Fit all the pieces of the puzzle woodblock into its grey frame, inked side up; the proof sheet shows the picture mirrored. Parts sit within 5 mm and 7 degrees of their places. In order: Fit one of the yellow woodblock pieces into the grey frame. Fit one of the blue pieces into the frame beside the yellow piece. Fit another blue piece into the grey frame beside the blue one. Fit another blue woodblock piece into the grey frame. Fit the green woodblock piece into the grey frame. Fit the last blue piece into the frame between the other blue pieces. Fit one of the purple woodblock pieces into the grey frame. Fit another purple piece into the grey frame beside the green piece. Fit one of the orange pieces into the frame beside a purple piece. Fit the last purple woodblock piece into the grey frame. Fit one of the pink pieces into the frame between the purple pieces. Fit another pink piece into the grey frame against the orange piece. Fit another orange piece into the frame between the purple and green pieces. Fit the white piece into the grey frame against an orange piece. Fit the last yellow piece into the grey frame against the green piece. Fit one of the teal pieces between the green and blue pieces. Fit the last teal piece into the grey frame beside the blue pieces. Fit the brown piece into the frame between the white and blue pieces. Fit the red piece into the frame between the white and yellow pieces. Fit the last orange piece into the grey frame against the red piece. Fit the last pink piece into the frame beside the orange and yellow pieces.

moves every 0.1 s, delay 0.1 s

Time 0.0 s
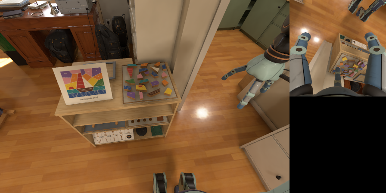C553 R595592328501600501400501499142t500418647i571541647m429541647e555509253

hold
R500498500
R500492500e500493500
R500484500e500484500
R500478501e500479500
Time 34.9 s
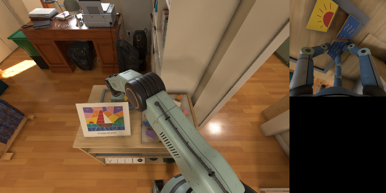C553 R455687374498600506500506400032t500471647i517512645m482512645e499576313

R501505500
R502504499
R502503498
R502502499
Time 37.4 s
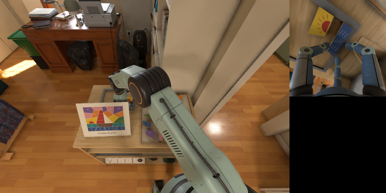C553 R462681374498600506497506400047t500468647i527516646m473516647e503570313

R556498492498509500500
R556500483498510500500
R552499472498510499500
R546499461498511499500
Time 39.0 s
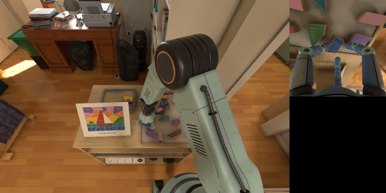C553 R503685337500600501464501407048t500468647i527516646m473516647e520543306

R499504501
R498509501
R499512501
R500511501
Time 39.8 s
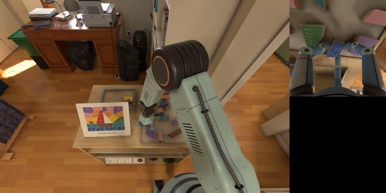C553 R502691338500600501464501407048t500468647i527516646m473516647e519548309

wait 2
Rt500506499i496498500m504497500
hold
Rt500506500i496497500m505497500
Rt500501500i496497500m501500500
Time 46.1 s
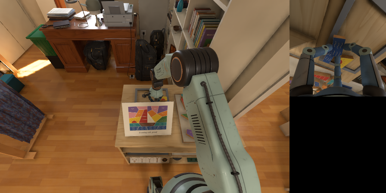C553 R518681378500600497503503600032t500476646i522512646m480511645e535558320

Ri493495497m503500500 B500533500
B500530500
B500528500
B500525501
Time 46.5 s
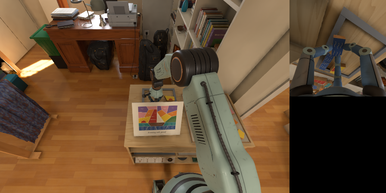C553 R518681378500600497503503600032t500476645i522512646m480511646e535558320

Rt500503499i494495497m501499499 B500522501
Rt500502499i495496498 B500520500
B500517500
Rm501500500 B500513500
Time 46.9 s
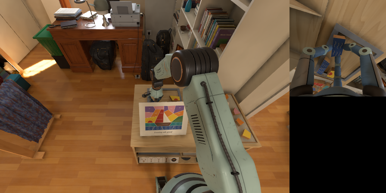C553 R518681378500600497503503600032t500476646i521512646m480511646e534558320

B500510500
B500506500
hold
hold
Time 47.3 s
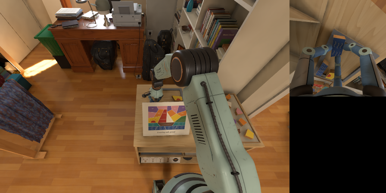C553 R518681378500600497503503600032t500475646i521512646m480512646e533558320

hold
hold
hold
R500500500500501500500
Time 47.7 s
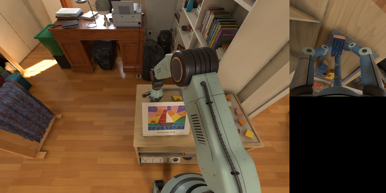C553 R518681378500600497503503600032t500475646i521512646m480512646e533558320

R502501500500504500500
R504502500501506500500
R505502500502508500500
R505502500502510500500
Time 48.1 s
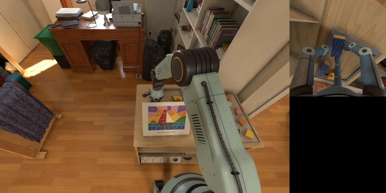C553 R519682378500600498510502600032t500475646i521512646m480512646e533558320

R505502500501510499500m500499499
R505502500501510499500
R505503500501510500500
R505502500501510500500
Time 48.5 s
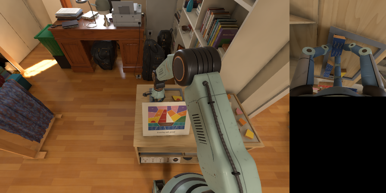C553 R522683378500600500525500597032t500475646i521512646m480511646e534558320

R504502500501508500500
R502503500501505500500
R501504500
R501505500
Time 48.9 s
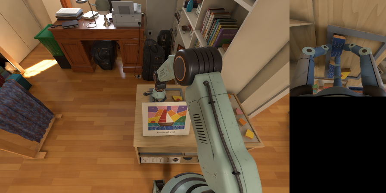C553 R523684378500600501535499594032t500475646i521512646m480511645e535558320

R500506500
R500506500
R500505500
R500505500
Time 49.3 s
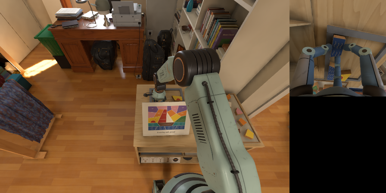C553 R523687378500600501534499594032t500475646i521512646m480511645e535559321

R500505500
R499505499
R499504499500501500500
R499503498
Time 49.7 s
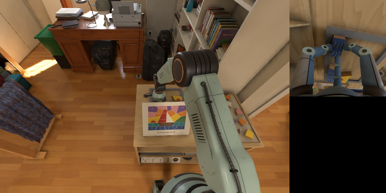C553 R523689378500600501535499594032t500475646i521512646m480511645e535561322

R499502499
R499502499
R499502499
hold
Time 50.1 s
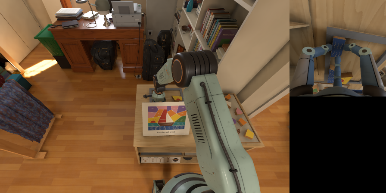C553 R523690377500600501535499594032t500475645i520512646m479511646e535561322

hold
Rt500504499i497495498m502499500
Rt500502500i499498499m501499500
Rt500499500i501500500m499500500
Rt500497500i502501500m498501500
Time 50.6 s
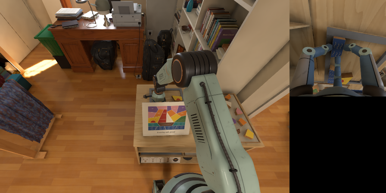C553 R522690377500600501535499594033t500476646i520513645m479512646e534561322

Rt500496500i503501500m497502500
hold
Rt500499500
Rt500499500i502501500m498501500
Rt500499500i503501500m498501500
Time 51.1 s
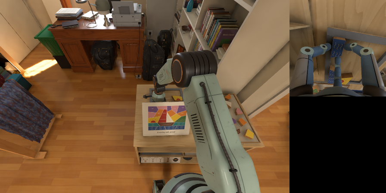C553 R522690377500600501535499594040t500472646i523514646m476514646e534561322

Rt500498501i503501501
R500498501
R500492500m499501501
R500483500
R510480501500501500500
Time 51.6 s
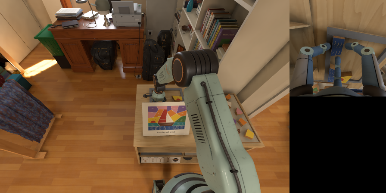C553 R522687377500600501535499594045t500470647i526515646m474515646e535560321

R524481504500502500500
R539488504500504500500
R550495504500505500500
R556500501500505500500
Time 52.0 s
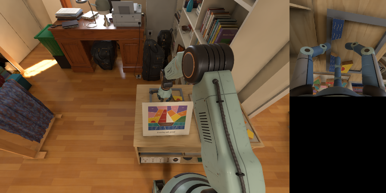C553 R535681379500600502539498592045t500470647i526515646m473515647e541555320

R558500498500506500500
R558500494500506500500
R558500490499506500500
R556500486499506500500
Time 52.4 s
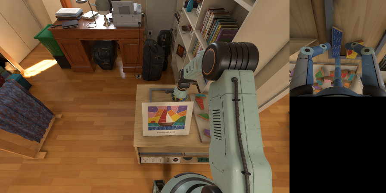C553 R561681377500600501547499588045t500470647i526515646m473515647e555553319

R555500482500506499500
R554500478500506499500
R552500476500506500500
R546500475500506500500
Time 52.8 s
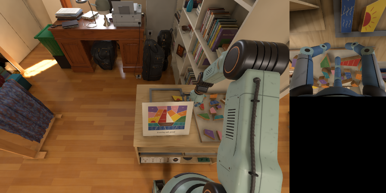C553 R584681368500600501555499584045t500470647i526515646m473515647e568551316

R541500474500505500500
R534501476499504499500
R528502480499504499500
R519506486
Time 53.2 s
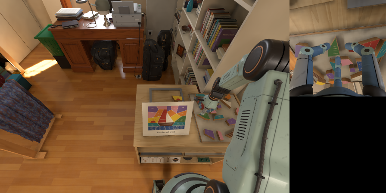C553 R601681357500600501561499579045t500470647i526515646m473515647e579549312

R511510492500501500500
R504509496
hold
R500501500
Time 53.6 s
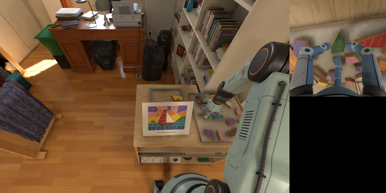C553 R606684354500600501562500578045t500470647i526515646m473515647e583550311

hold
hold
R501503500
R503507500
R503511500
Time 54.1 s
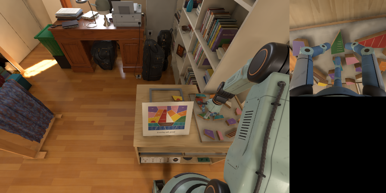C553 R606686354500600501562500578045t500470647i526515646m473515647e583551311

R502512500
R500510499
R500507500
R500505500
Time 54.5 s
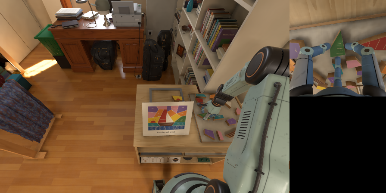C553 R607690354500600501562500578045t500470647i526515646m473515647e585554313

hold
hold
Rt500503500i498499500m503498500
Rt500505500i496498500m505497500
Rt500505500
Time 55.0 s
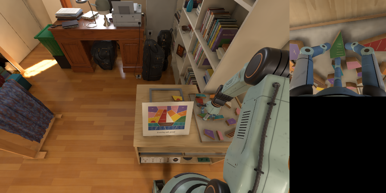C553 R607691354500600501562499578043t500471647i526515646m474515647e585555313

Rt500505500i496498500m505497500
Rt500502499i498499499m503498498
Rt500506498i494496498m508495497
R500500500t500507496i492495496m510494495
R500493500t500507497
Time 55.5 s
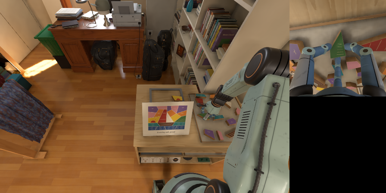C553 R607691354500600501562499578038t500473647i523514647m477514647e585555313

R499482500
R492476507500498500500m508495497
R481475516500494500500
R467482525500487500500
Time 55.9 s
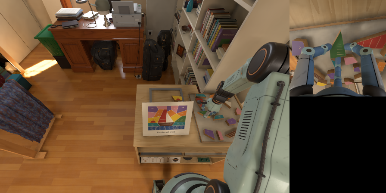C553 R604683356500600501560499580037t500473646i523513646m478513646e583551311

R455492531500480500500
R448498532500473500500
R445500529500467500500
R446501525500461500500
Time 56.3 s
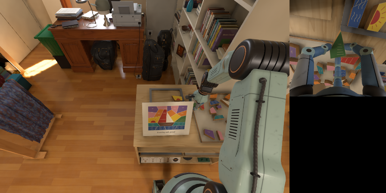C553 R584679369500600501530499595037t500473646i523513646m477513647e571550315

R448500523500458500500
R452500519501457500500
R456500516501457500500
R459500513500457500500t500507498m508494497
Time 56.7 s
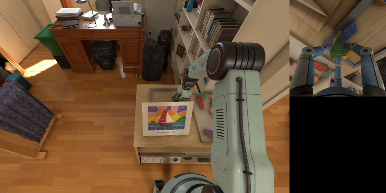C553 R562680379501600501467499594037t500473646i523513646m477513647e558553319

R462500512500457500500
R463500511500457500500
R466500510500458500500
R467500510500457500500
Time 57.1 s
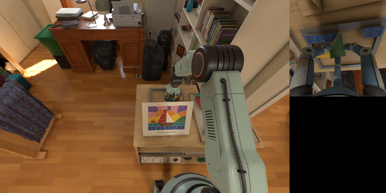C553 R545680384501600501416500555037t500473646i523513646m477513647e549556321

R469500509500457500500
R470500509500458500500
R471500509500457500500
R474500508500460500500
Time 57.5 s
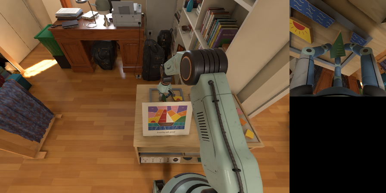C553 R532679388501600501400501492037t500473647i523513646m477513647e541560322

R477501507500463500500
R479501506500467500500
R483501505500473500500
R488504504500480500500
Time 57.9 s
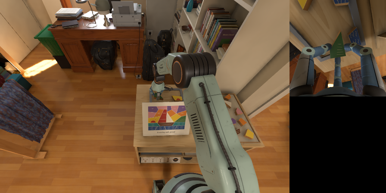C553 R522680391501600502418502442037t500473647i523513646m477513647e535564323

R493508503500487500500
R496508501500493500500
hold
R500500500
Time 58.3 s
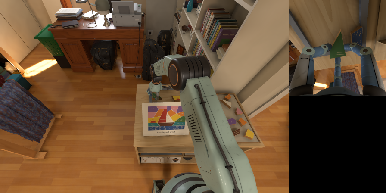C553 R519683392501600501430502429037t500473647i523513646m477513647e533567324

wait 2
R501501500i493495498m507493497
R502503500
R501505500
R500506501
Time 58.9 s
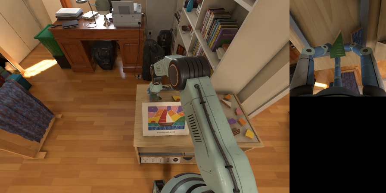C553 R519683392501600502430502429037t500473647i523513646m477513647e533568324

R500506500
R500506500
R500505500
R500505500
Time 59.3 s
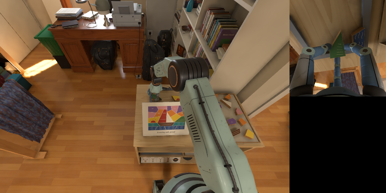C553 R519686392501600502430502429037t500473647i523513646m477512647e533570325

R500505500
R500506500
R500505500
R499504500
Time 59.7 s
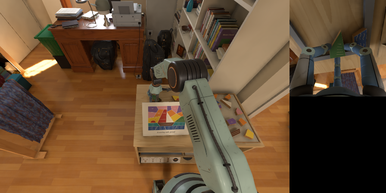C553 R519688392501600502430502429037t500473647i523513646m477512647e533571326

R498503500i494495498m508495497
hold
hold
R500500500
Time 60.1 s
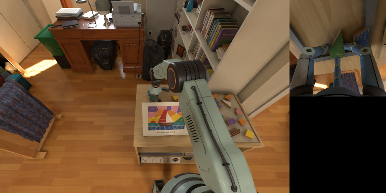C553 R519689392501600502430502429037t500473647i523513646m477513647e533572326

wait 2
Rt500504499i496497499m504497499
Rt500501500i499500500m501500500
Rt500498500i502501500m498501500
Rt500496500i504502500m497502500
Rm496502500
Rt500497500m497501500
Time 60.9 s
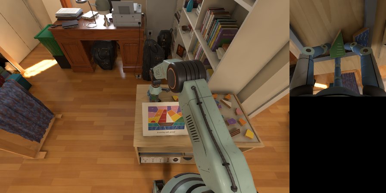C553 R519689392501600502430502429042t500471647i525514647m475514647e533572326

Ri501501500m498501500
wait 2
R500499500
R500494500
R500485500
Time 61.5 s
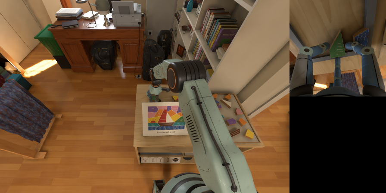C553 R519689392501600502430502429048t500468647i527515647m472516647e533572326

R505480500500506500500
R514482499500518500500
R522488498500529500500
R528494498500536500500
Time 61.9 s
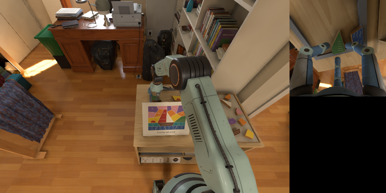C553 R521682392501600502421502438048t500468647i527515647m472516647e535567324

R531498497500540500500
R532499497501542500500
R532500497501542501500
R532500497500543501500
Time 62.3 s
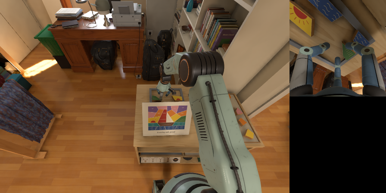C553 R534681391501600502400502492048t500468647i527516647m472516647e542563324

R532500498500543500500
R533500498500542500500
R532500497500542500500
R532500497500543500500
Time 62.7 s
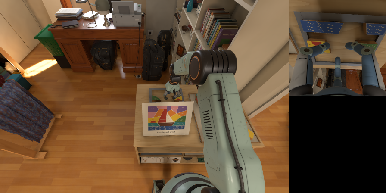C553 R549681390501600502416500554048t500468647i527516647m472516647e549561323

R532500497500542501500
R532500497500542501500
R532500497500542500500
R532501497500542500500
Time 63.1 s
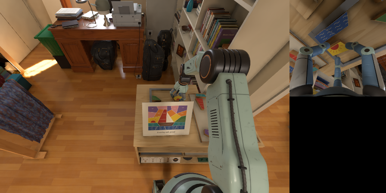C553 R563681388500600501466499594048t500468647i527516647m472516647e557561323

R532501497500543500500
R532500497500542500500
R532500497500542500500
R532500498500543500500
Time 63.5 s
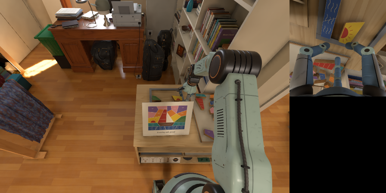C553 R577681387500600501529499596048t500468647i527516647m472516647e565561322

R532500498500542500500
R532500497500542500500
R532500497500543500500
R532500497500542500500
